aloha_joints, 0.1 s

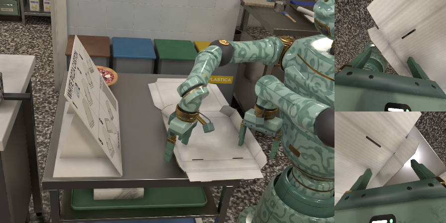R joints 110 0 -100 52 -117 102 -108, 646 -18 878, 10 -5 -99, 79 61 5, 109. L joints 117 18 -100 122 -116 101 -79, 385 44 874, 3 9 -100, 50 -87 -6, 101. Torso joints 201. Base. Camera 1110 814 1578, -38 -77 -51, -92 39 10
[2.033, 0.308, -1.745, 2.128, -2.021, 1.764, -1.375, 0.92, 1.924, 0.006, -1.742, 0.916, -2.047, 1.774, -1.878, 0.99, 0.201, 0.000, 0.000, 0.000]

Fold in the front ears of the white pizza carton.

[2.039, 0.284, -1.784, 2.099, -2.022, 1.754, -1.467, 0.92, 1.906, 0.040, -1.731, 0.995, -2.058, 1.713, -1.880, 1.00, 0.201, 0.000, 0.000, 0.000]
